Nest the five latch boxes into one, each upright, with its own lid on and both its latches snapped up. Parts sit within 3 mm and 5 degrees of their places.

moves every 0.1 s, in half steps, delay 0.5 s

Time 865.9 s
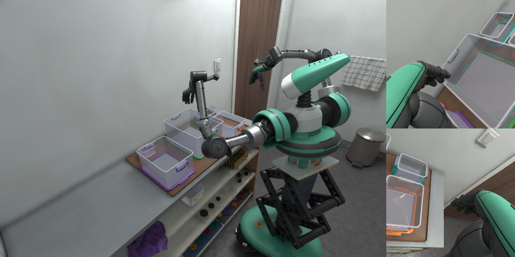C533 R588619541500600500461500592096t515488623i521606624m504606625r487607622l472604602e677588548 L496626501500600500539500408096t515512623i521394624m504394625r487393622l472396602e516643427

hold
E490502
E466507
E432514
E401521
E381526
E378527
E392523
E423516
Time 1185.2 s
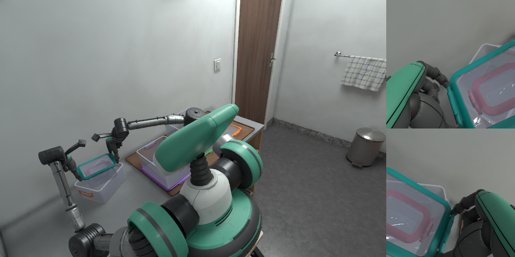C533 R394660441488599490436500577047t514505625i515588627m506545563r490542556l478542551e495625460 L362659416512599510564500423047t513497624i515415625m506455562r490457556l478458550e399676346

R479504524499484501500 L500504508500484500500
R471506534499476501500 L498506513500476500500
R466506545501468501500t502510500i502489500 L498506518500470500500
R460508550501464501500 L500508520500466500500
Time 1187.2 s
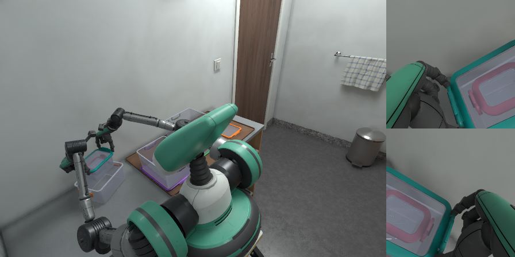C533 R375664463495599485406500533046t514505625i514588626m506545563r490543556l478542551e483635451 L360663425505599515594500467047t513497624i515415625m506455562r490457556l478458550e402677353

R500558497 L500560500i501509500
R501560496t501506500 L501560499t503489501
R501560496 L501558499
R500556497t500506500 L501556501
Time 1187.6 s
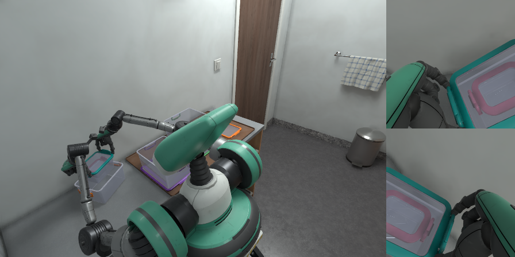C533 R374671463495599485405500531046t513506625i514589626m506545563r490543556l478542551e482638451 L361670424505599515595500469047t513497624i514415625m506455562r490457556l478458550e403681351

R501550499 L501550501
R500536497 L501536499
R500522497 L501520499
L500508500
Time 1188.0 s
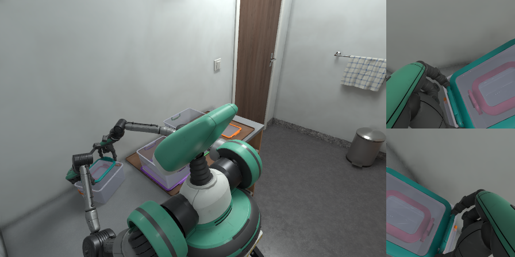C533 R374684463495599485405500531047t514505625i515589626m506545563r490543556l478542551e484644453 L361683424505599515595500469047t513497624i514414625m506455562r490457556l478458550e406688347

hold
hold
hold
R500502497 L500500500
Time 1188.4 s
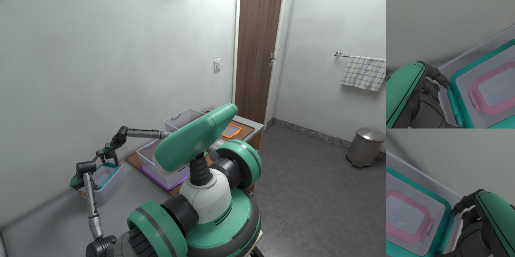C533 R374692463495599485405500530047t514505625i515588626m506545563r490543556l478542551e484648453 L361691424505599515595500469047t513497625i514414625m506455562r490457556l478458550e409692344

R501504496 L500504500
R501508496 L500508500
R501510499499500501500 L500508500
R501508499 L500506497
hold
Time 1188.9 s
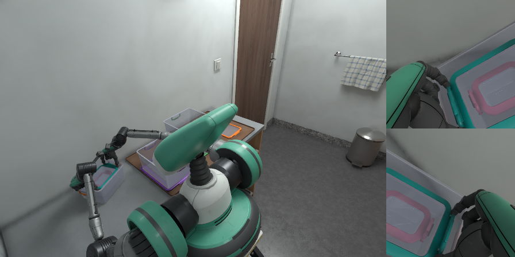C533 R374692463495599485405500530047t514505625i515588626m506545563r490543556l478542551e484648453 L361692424505599515595500469047t513497625i514414625m506455562r490457556l478458550e409692344

Ri501492500 L500502497
hold
hold
hold
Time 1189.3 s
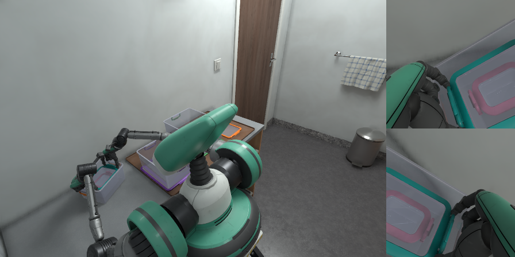C533 R374694463495599485405500531047t514505625i515588626m506545563r490543556l478542551e484649454 L360693424505599515595500469047t513497625i514414625m506455562r490457556l478458550e409693343

Rt500505500i501494500 Lt502492500i501506500
Rt500502500i500498500 Lt500497500i500502500
Rt500499500i500501500 Lt500501500i500499500
Rt500498500i500501500 Lt500501500i500499500
Rt500498500i500502500 Lt500502500i500498500
Rt500497500i500502500 Lt500502500i500498500
Ri500502500 Lt500504500i500496500
Rt500497500 Lt500504500
Rt500499500i501502500
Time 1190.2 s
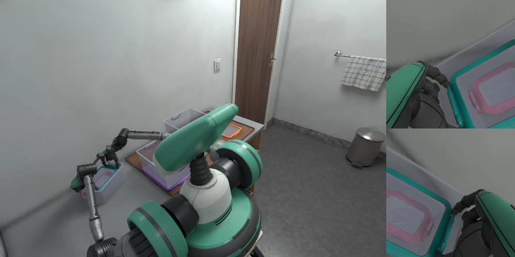C533 R374694463495599485405500531049t514504625i514590625m506545563r490543556l478542551e484649454 L360693424504599515595500469050t513499624i514413625m506455562r490457556l478458550e409693343

R500500500t500501500i500501500 Lt500500501
Rt500501500 Lt500498500
R500498500i500499500 L499500499t500496500
R499494501 L500496497
R500486503 L499488496
R501478501 L499478499t500499500
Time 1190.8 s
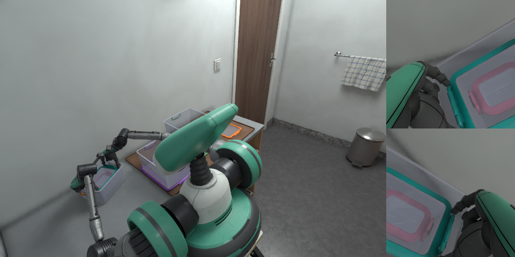C533 R374694463495599485405500530053t514501625i515593625m506545563r490543556l478542551e484650454 L360693424504599515595500470057t513504624i514409625m506455562r490457556l478458550e409693343

R503464500 L500464500
R501454499t500499500i500501500m500499503r500499502l500499502 L501454499
R500458500t501498500i500502500m500499506r500499504l500499503 L500456500i500497500m500501503r500502502l500501502
R500468500r500497505l501497504e497478497 L500466500t501501500m500501506r500501503l500501503
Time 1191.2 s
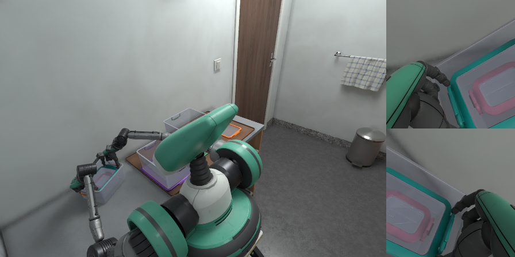C533 R374694463495599485405500530052t514502625i515592625m506545563r490543556l478542551e484649453 L360693424505599515595500470053t514500625i514409625m506455562r490457556l478458550e409693343

R500482500m500500506r500499506l501499505 L501482501r500502507l501502506
R500492500m500500506 Lm500500506l501501504
Rr500500504l500500503 Lt501501500m500500506l500500502
Rt500499500 Lm500500505r500500502l501501503
